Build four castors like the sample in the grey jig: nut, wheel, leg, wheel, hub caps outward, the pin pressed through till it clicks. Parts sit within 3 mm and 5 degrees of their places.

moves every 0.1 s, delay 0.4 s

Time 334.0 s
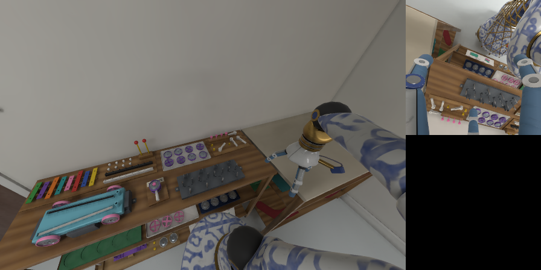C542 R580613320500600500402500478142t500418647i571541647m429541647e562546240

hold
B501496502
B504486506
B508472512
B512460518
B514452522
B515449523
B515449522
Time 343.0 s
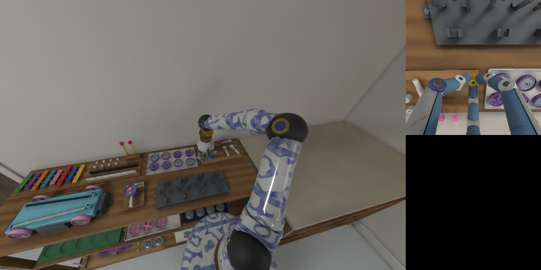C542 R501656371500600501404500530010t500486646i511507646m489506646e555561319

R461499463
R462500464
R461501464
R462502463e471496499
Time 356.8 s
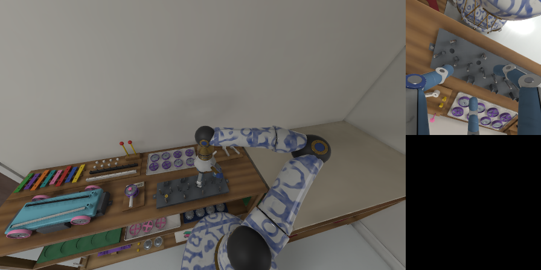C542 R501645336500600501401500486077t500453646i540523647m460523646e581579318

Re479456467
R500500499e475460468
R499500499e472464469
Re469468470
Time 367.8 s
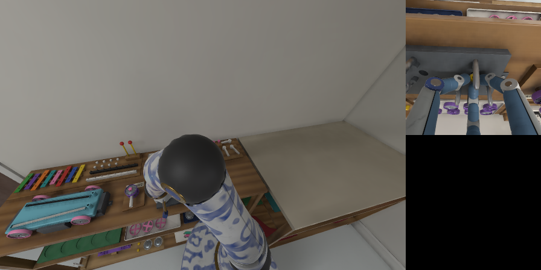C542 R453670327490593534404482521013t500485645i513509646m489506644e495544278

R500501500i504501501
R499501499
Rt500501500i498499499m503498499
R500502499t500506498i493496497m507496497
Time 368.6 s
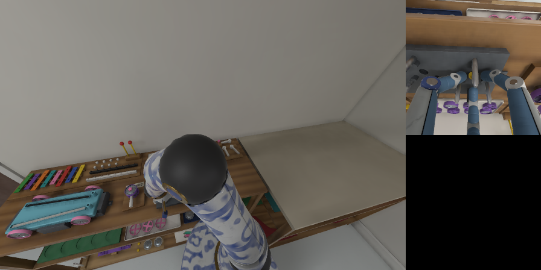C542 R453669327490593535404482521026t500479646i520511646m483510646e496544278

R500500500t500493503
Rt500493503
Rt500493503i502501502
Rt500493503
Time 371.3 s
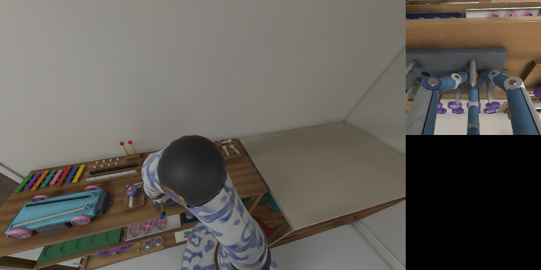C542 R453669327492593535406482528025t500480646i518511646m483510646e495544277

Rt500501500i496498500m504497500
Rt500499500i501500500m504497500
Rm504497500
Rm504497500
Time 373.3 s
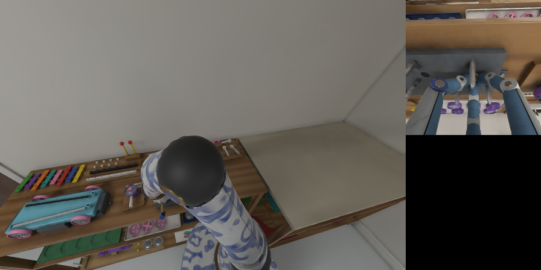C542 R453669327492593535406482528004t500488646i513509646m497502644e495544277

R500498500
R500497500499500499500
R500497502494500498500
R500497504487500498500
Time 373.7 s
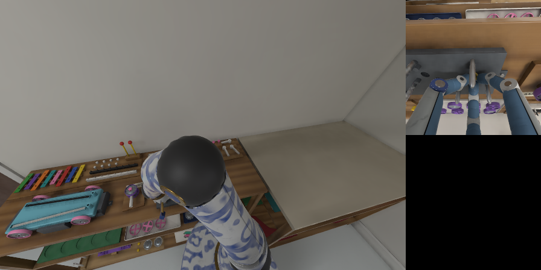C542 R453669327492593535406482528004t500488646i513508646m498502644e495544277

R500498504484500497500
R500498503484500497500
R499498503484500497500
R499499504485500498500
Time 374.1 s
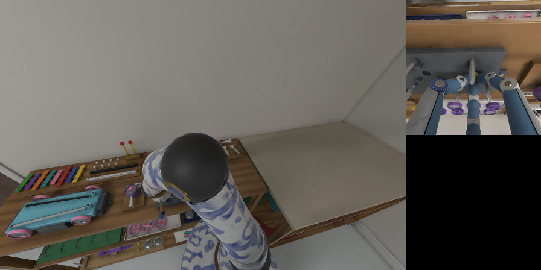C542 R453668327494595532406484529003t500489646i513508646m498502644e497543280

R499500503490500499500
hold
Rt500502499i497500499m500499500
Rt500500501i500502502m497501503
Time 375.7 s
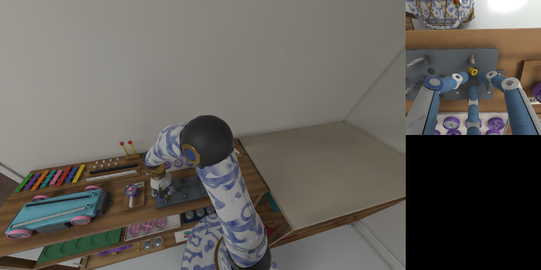C542 R453664328500600500405500531023t500480647i517510646m484509646e502545293

R498506502500507500500t500505500i496498500m504498500
R498507501t500505500
R499507500t500505500i496498500m504498500
R499506500500501500500t500505500i496498500m504498500
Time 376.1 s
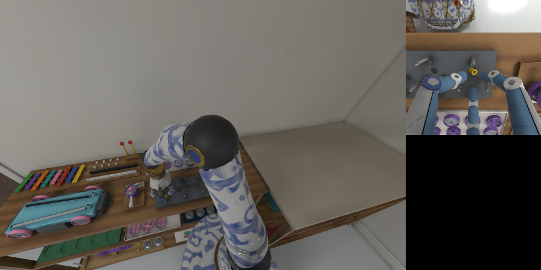C542 R454662327500600500405500530026t500479647i518511646m482510646e503544292

R499506500t500505500i496498500m504498500
R500506500t500505500i496497500m504498500
R500505500t500505500i496497500m504498500
R501503500t500505500i496497500m504498500
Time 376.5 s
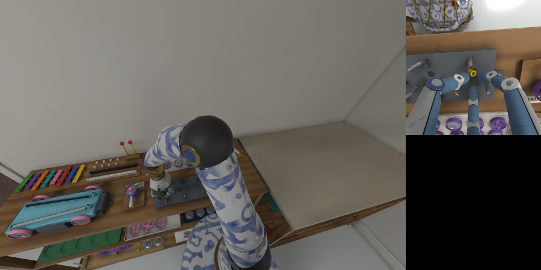C542 R453665327500600500407500536017t500484647i515509646m485508646e501546293

R501502500t500505500i495498500m504497500
R502502501t500504500i495498500m504497500
R504502501i495497500m505497500
R504501501t500504498i495496497m505497497
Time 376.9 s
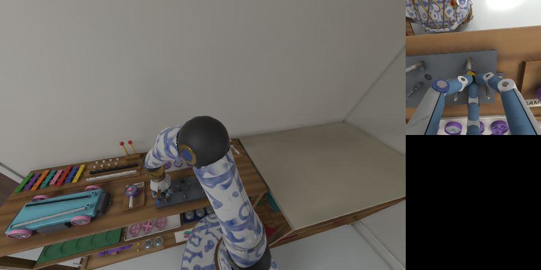C542 R453667327500600500407500536006t500490647i510506647m490506647e499547294

R504501501t500510495i488492492m512493492
R504500501t500508496i491495494m509494494
R504500501
R505501501
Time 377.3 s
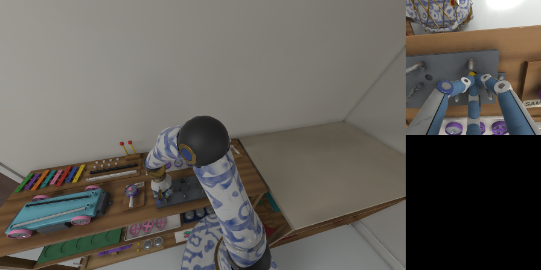C542 R454668327500600500407500536000t500494647i507505648m492505648e500547295

hold
R504503501
hold
Ri492493495
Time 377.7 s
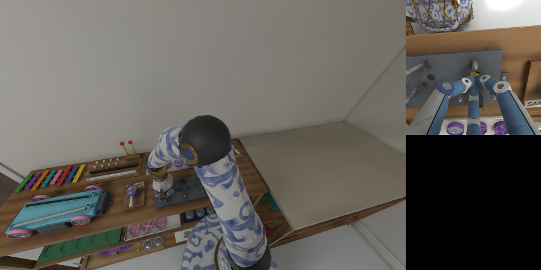C542 R455668328500600500407500536000t500496646i505505647m493505647e500546295

hold
Ri492492495
hold
hold
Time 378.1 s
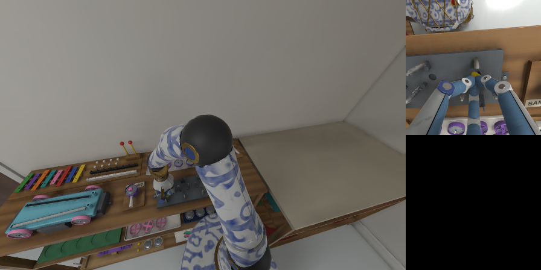C542 R455668328499600500407499536000t500496646i506506647m493505647e501546295

R501501500
R501498500500498498500
R501492500500490498500t500504498i495494497m506495497
R501487501500483499500t500504498i495494497
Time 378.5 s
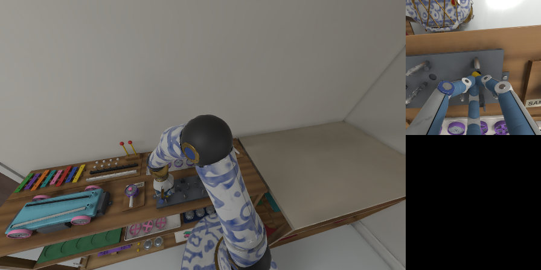C542 R456668328499600500407499536000t500496647i506507647m493505647e501546295

R500490501499488500500t500504498i495495497m506496497
Rt500504498
R500500500
hold
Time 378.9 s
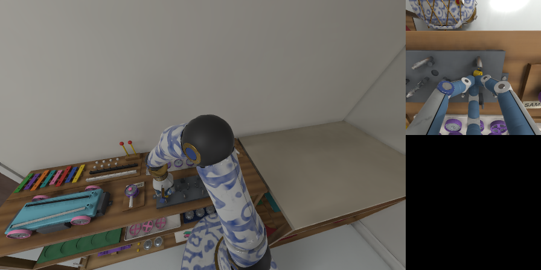C542 R456665328501600500404501526000t500495647i506506647m493505648e502546294

Rm505497497
R498504499
R495508498t500504498
R495508498i495496497
R497507499
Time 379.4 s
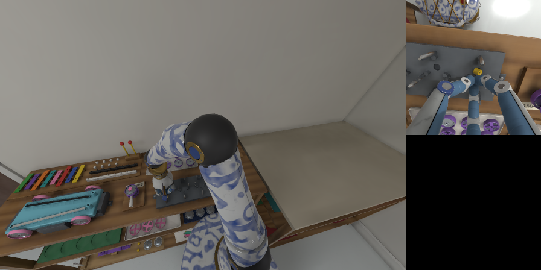C542 R456664328501600499402501520000t500495647i506506647m493505648e503545294

R499504500501499501500
R501502500
R502501500500500500500t500503498
R502500501
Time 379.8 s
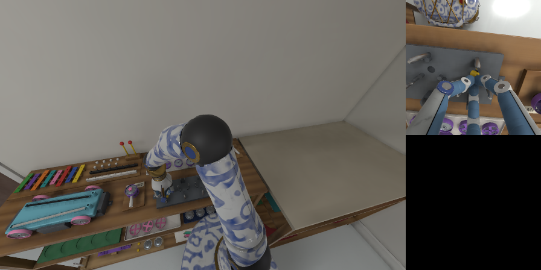C542 R454667327501600499402501520000t500495647i506506647m493505647e501546295

R502500501
R502500500m505498497
hold
R501500500t500504498
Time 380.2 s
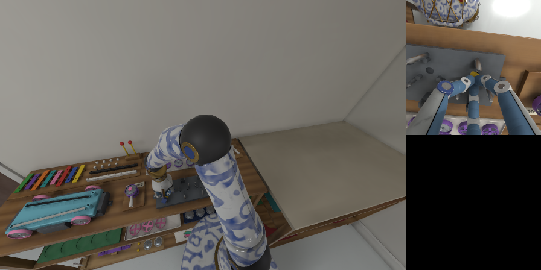C542 R454668327501600500402501519000t500494647i506506647m493505647e500547295

Rt500507497i492494495m509495495
Rt500508496i491493494m510494494
Rt500508495i490492493m512493493
R502500500t500509495i489492492m513492492
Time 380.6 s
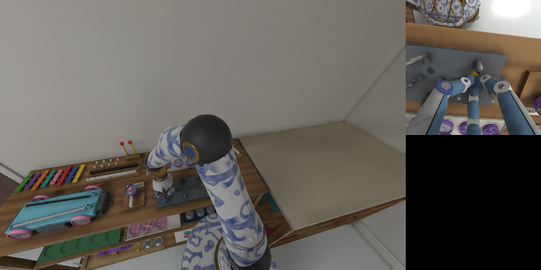C542 R455668328501600500402501519000t500495647i506505647m492505647e501547295

R503499500t500509495i488492492m514491491
R503499500t500511494i487491491m515490490
R503500500t500508496i490493494m512492493
R503500500t500506497i493494496m509494495
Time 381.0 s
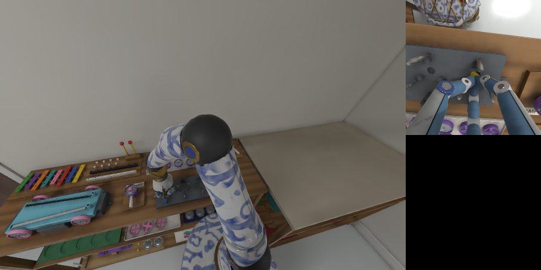C542 R455668328501600500402501519000t500496646i505505646m493505647e501547295

R503500500t500506497
Rt500507497i492493495
R501501500t500508496i491492494m511493494
Rt500509495i490492493m512493493
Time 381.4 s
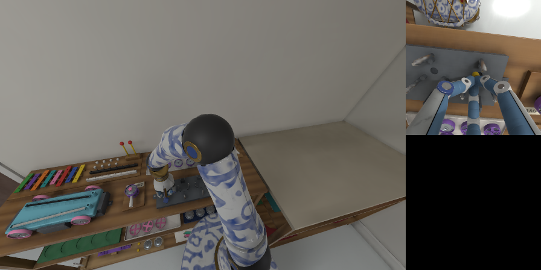C542 R456667328500600500402500519000t500496646i505505647m493505647e502546295

Rt500510495i489491493m513492492
Rt500511494i487491491m514491491
Rt500506496i492494495m509495494
R500498500t500501498i497497497m504498497
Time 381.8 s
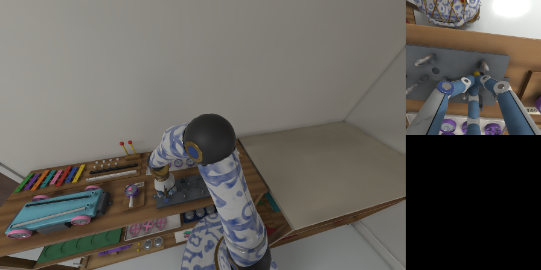C542 R457667328500600500402500519000t500495647i505505647m493505647e502546295

R500496499t500490499i507503499m495503498
R499494498t500484500i513506500m489506500
R498494498i512507501m489507501
R497495498i508504501m492505501
R497496497m497502500
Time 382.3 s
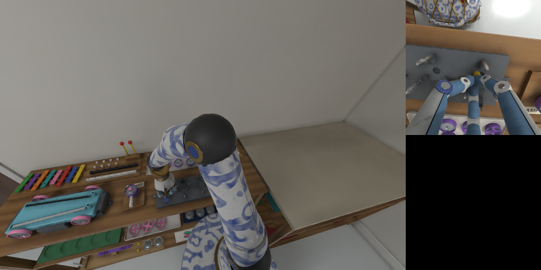C542 R457666328501600500402501519000t500493646i506505647m493505647e502546294

hold
hold
Rt500501500i500499500m500499500
hold
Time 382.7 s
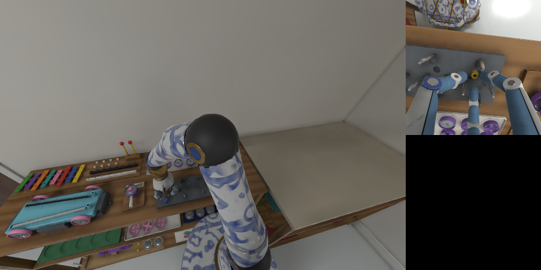C542 R456664327501600500402501519026t500479647i518511647m482511647e503545293

hold
R500505501
R500510501
R500511500
R500508500
R500506500
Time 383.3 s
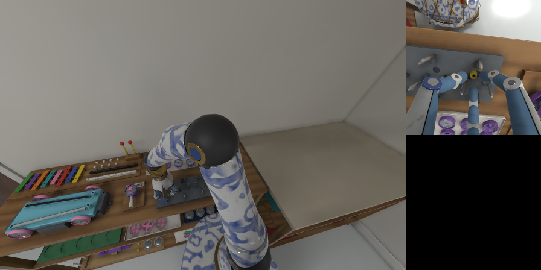C542 R456664326501600500402501519026t500479646i519510647m482510647e503545293

R500505500
R501503500
hold
R500500500
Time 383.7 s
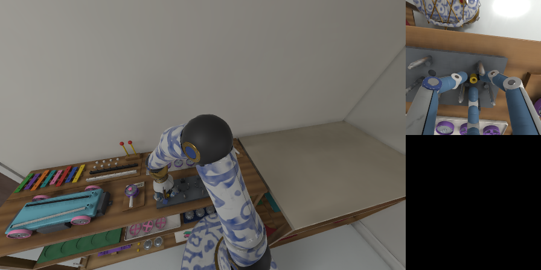C542 R456668327501600500402501519026t500479646i519510647m482510647e501546295

hold
R500500500
hold
Rt500503500i497499500m502499500
Rt500505500i495498500m504498500
Rt500505500i495497500m504498500
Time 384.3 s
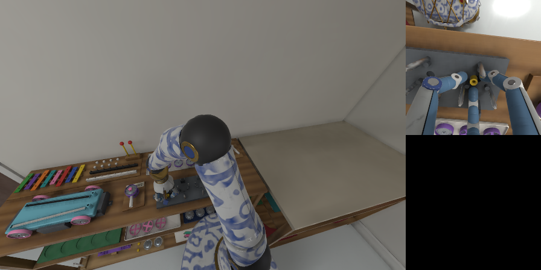C542 R456670327501600500402501519026t500479646i519510647m482510647e500547296

Rt500505500i495497500m504498500
Rt500505500i495497500m504497500
Rt500505500i495497500m504497500
Rt500500499i499499499m505497500
Rt500502498i496497497m503499498
Rt500504498i494496496m504498497
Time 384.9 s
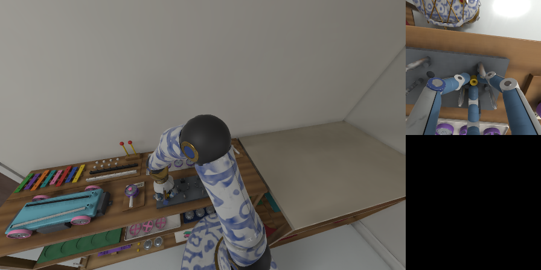C542 R456670327501600500402501519015t500485647i513508647m486508647e500547296

Ri494497497
hold
Ri495497498
hold
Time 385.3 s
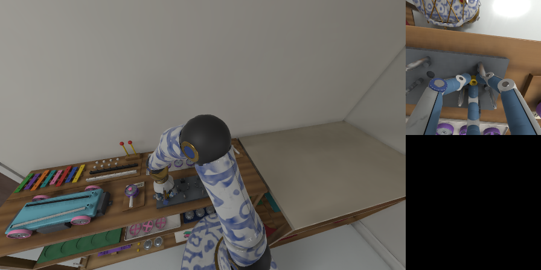C542 R456670327501600500402501519011t500486647i512507647m488507648e500547296

hold
hold
hold
R500499500
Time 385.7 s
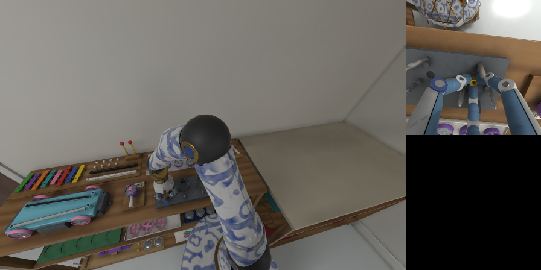C542 R456670327501600500402501519010t500487646i511507647m488507646e500547296

R500497500
R498497499
R496498499
R495500499
R496500499
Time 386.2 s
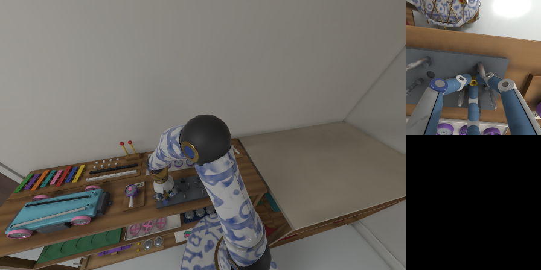C542 R456669327501600500402501519010t500487646i511507647m488507646e500547296

R498501499
R500503500
R500504500
R500503500
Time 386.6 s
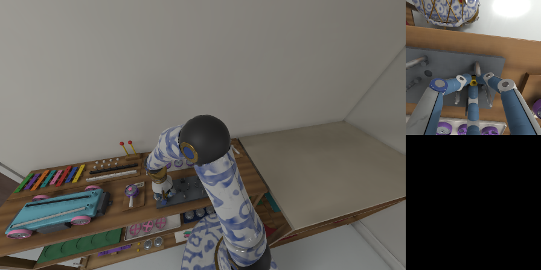C542 R454669326501600500402501519010t500487646i511507647m488507646e500547295

R500502500
hold
hold
Rt500502499i498498499m502499499
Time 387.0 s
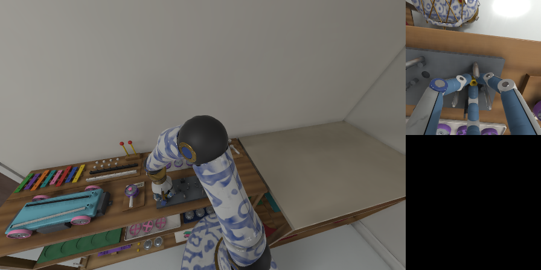C542 R454670326501600500402501519010t500487646i511507647m488507646e499547296

Rt500501500i499500500m501500500
Rt500499500i501501500m499500500
Rt500498500i502501500m499501500
R500500500t500498500i503501500m498501500
Rt500497500i503502500m497502500
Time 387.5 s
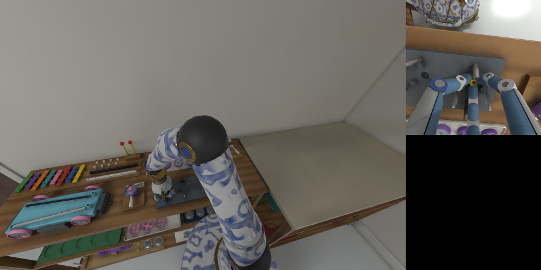C542 R454670326501600500402501519011t500487647i511507647m488507647e499548296

Rt500492500i509505500m492505500
Rt500487500i512507500m488507500
Rt500484500i514508500m485509500
Rt500483500i515508500m483510500
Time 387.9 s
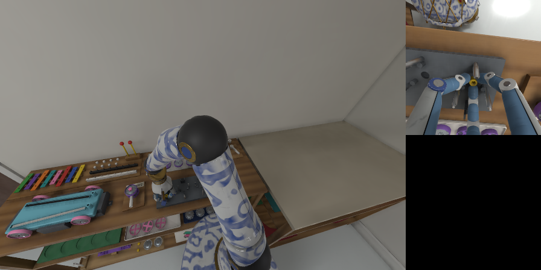C542 R454670326501600500402501519015t500485647i513508647m486507647e499548296

Rt500483500i516509500m480512500
Rt500487500i514508500m477514500
Rm477515499
Ri503502500m479516499
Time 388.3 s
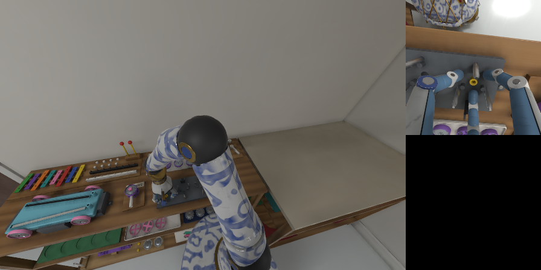C542 R454670326501600500402501519043t500469647i526515647m475514646e499548296

Rm479517498
Rm478518498
Rm478519498
Rm477520497
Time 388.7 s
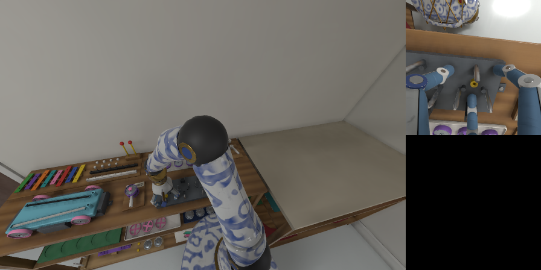C542 R454670325501600500402501519071t500454647i541524647m466517646e499547296

Rm476520497
Rm476521497
Rm476522497
R496500506m475522496
R496497506m475523496
R496492506m475523496
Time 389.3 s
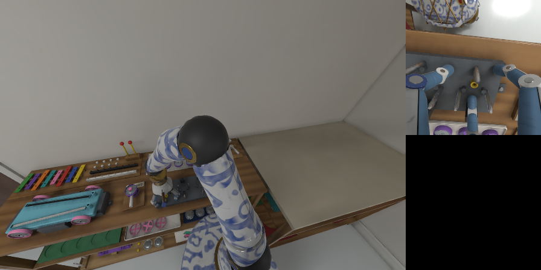C542 R454670325501600500402500520074t500454647i541524647m463519646e499547296

R496486507m477523496
R497479508m478522496
R497477515500496500500m481520496
R499480526499493500500m490513497
R501484537499492500500m512490503
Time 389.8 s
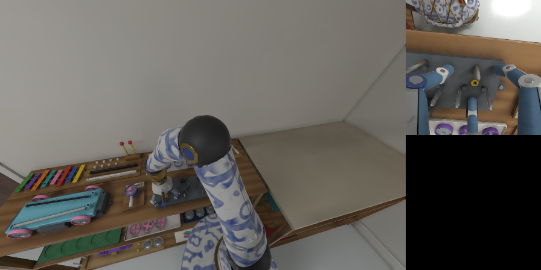C542 R454669325500600500402500520078t500454647i541524647m458522646e500546295

R502489544500491500500m519482504
R503492548500490500500m518483503
R503495549500490501500m511491501
R503498550501490501500
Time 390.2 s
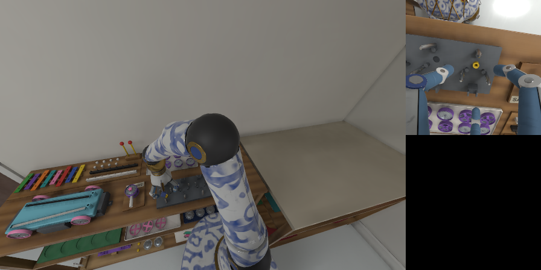C542 R454659332500600500401500515096t500454647i541524647m438543643e504545294

R502500549501490500500
R502501548501490500500m501499500
R503504548501491501500
R503506548501491501500
